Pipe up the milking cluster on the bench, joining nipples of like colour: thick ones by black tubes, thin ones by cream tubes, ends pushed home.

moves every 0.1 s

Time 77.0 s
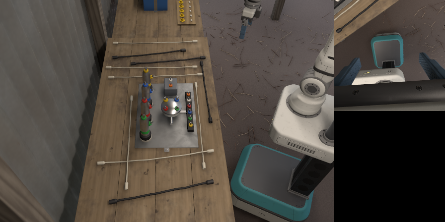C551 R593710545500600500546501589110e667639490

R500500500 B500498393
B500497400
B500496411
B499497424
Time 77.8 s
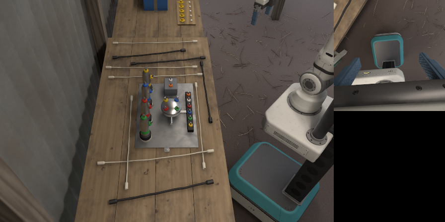C551 R612710566499600500569500573110e669639494

R499499498 B506495508
B511495531
B516496555
R499500499 B521497580
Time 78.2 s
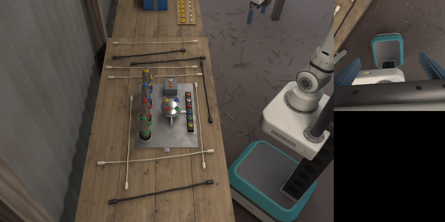C551 R605710567499600500566501575110e665639496

B524498599
R498501499 B526499612
B526500621
R500500499500499500500 B527502623
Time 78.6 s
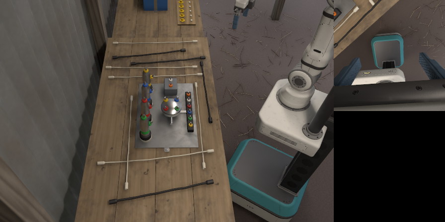C551 R584710558499600500551501586110e657639500

B526504619
B523503607
R501500501 B517503592
R504498502 B513506567
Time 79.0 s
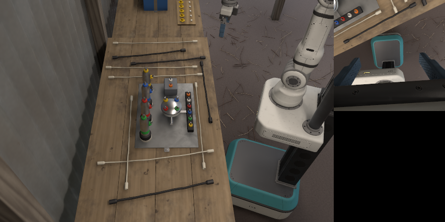C551 R565710544500600500531501595110e647639502

B507507542
R500500500500501500500
hold
R501500501
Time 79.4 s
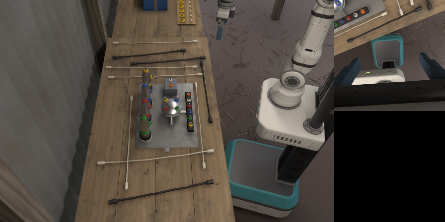C551 R562710540500600500528500596110e645639502

hold
hold
hold
hold
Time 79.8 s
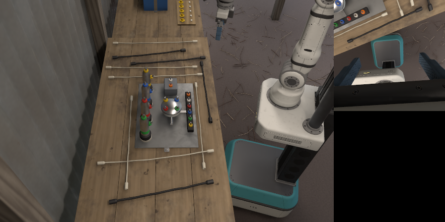C551 R562710540500600500527500596110e645639502

hold
hold
hold
R500511491498503499460 B500500500
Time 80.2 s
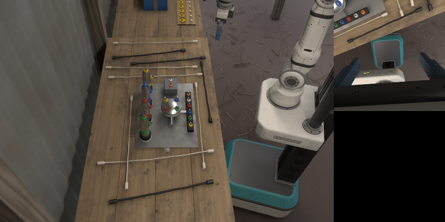C551 R561711540500600499528501596110e645639502

R498524481496507497460
R497533474494510495460
R498536470493513494460
R499535470492515494460
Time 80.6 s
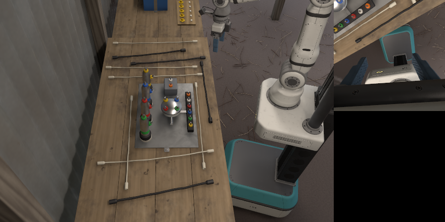C551 R560725529506599490543506590079e640639504

R497535472492515494460
R498532474491515493462
R499530475491516493500
R498529476491516493500
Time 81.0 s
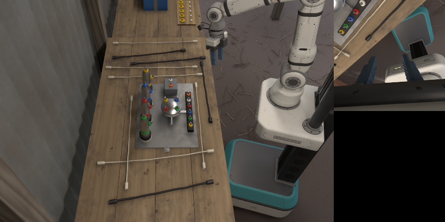C551 R559738518513596475564511576043e632640506

R498528476491516494500
R498527477491515494500
R499527477492515494500
R498527477492515493500
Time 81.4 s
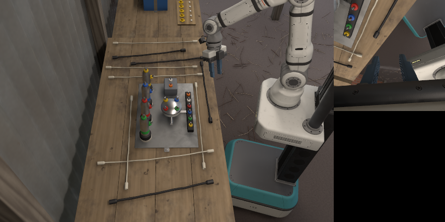C551 R558750508514591461580513558036e623642509

R498528477491516493500
R498528478491516494500
R498528477491516494500
R498529475492515493500
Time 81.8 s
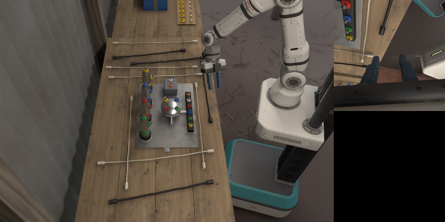C551 R557763498512583446593510536036e612645512

R498531474492515493500
R498533473491515494500
R498535472491515494500
R498536473493514494500
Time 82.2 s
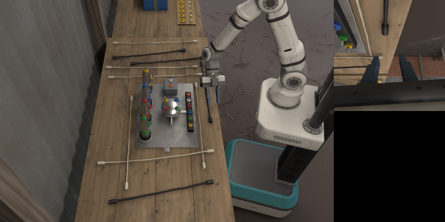C551 R556777486507575434599503515036e598652514

R498535477494512495500
R499531485496508497500
R499526493498504499500
R500515497
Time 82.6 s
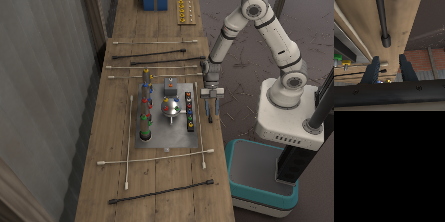C551 R555790480503571429600500504036e585660515

hold
hold
hold
R498511500
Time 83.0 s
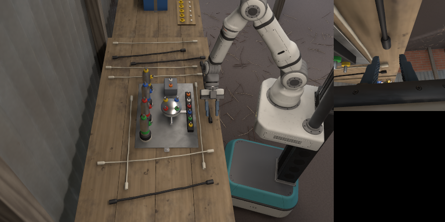C551 R555790480503571430600500504036e584661515

R498521500
R498523500
R499518500500501500500
R500510500
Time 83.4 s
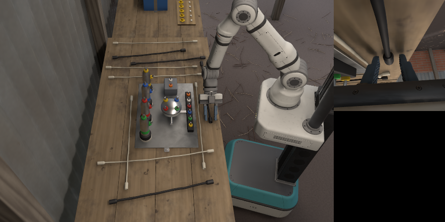C551 R555800480503571429600500504036e577668516

R500503500500500500500
hold
R500500500500500500464
hold
hold
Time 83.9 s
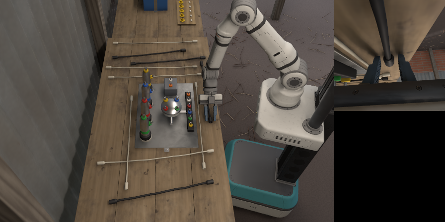C551 R554800480503571429600500504027e576668517

hold
hold
hold
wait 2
R499488500500499501500
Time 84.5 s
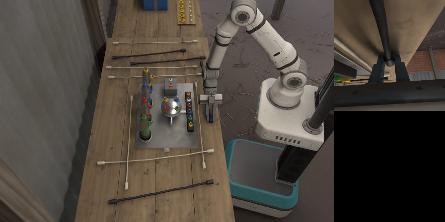C551 R555800480503571429600500504018e576668517

R496476502501499503500
R487466506504496507500
R478461511507494510500
R472459514510492512500
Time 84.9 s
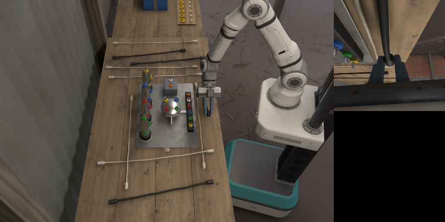C551 R551789482500574432599507508018e587658514

R470459515511491513500
R470460514512492513500
R470461514513493512500
R472462513514493512500
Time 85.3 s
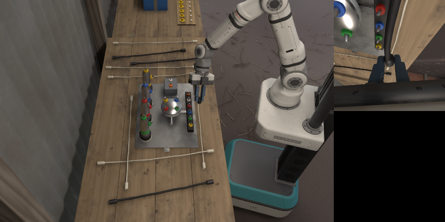C551 R537769489492585447594524524018e601650509

R472463514514494512500
R472463514514496512500
R472463513515497512500
R473464513516498512500
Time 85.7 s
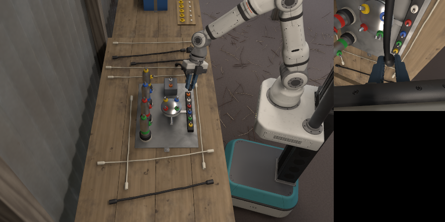C551 R525754494480592465587533536018e612645506

R474465513516499512500
R474466513516499511500
R473466513517500510500
R471467513518501509500
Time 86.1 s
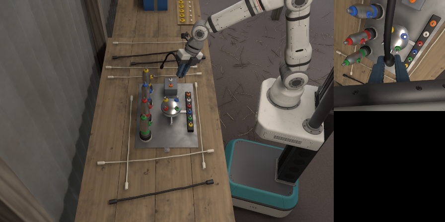C551 R514739500466593487581536546018e617643503

R470469513518501509500
R468471514518500509500
R466473515518500508500
R463476516518500507500
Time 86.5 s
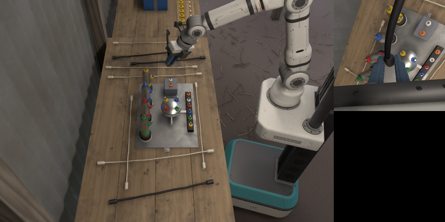C551 R503728505456589508578534553018e615644501

R460480517518500507500
R456485519519500507500
R454492521519500507500
R458509525518501504500
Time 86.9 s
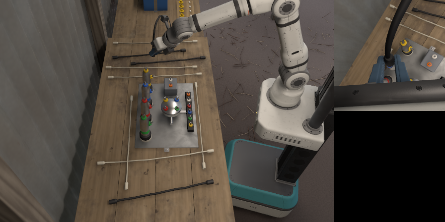C551 R483720514447578534575525561018e603648500

R467525528516501501500
R481540527515500497500
R494548524513499495500
R501547520510499494500
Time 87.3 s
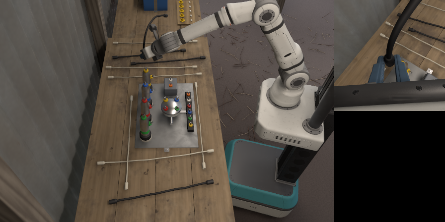C551 R473732524448570548576512564018e589657500

R502542516507500494500
R501535509504500496500
R501528504
R502515501
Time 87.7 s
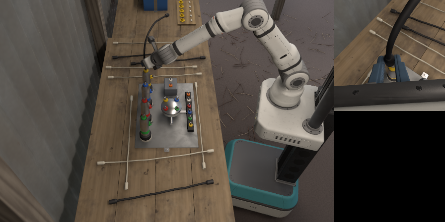C551 R473750530452569554576501565018e581662500

hold
R501499500501500500500
hold
hold
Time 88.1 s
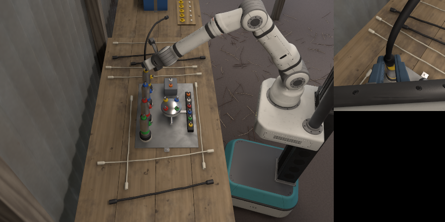C551 R474751530452569555576501565018e581663500

hold
hold
hold
hold
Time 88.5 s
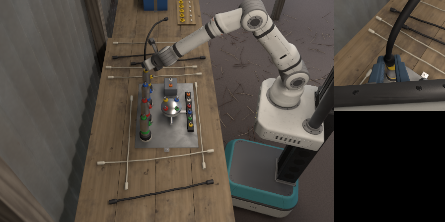C551 R474751530452569555576501565018e581663500

R500500500
R501501501501500500500
R502503503
R502507502501500499500
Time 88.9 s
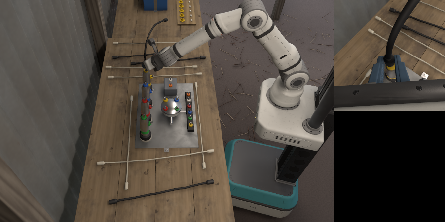C551 R474752530452568555576500565018e581663500

R501510501
R500512500
R501512500
R501514500
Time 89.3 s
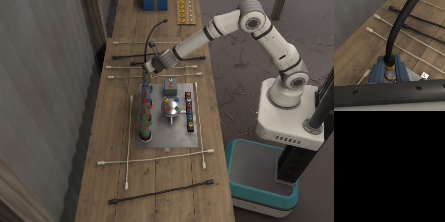C551 R474755531452568556576500565018e579664500

R501520500
R501521499
R500525499
hold
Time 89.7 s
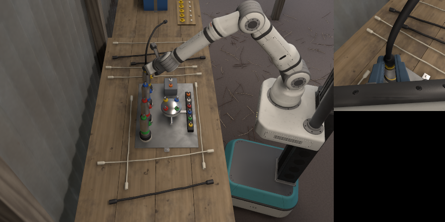C551 R474757531451566557576500565018e577665500

R501519499
R501513499
R501507499
R501502499
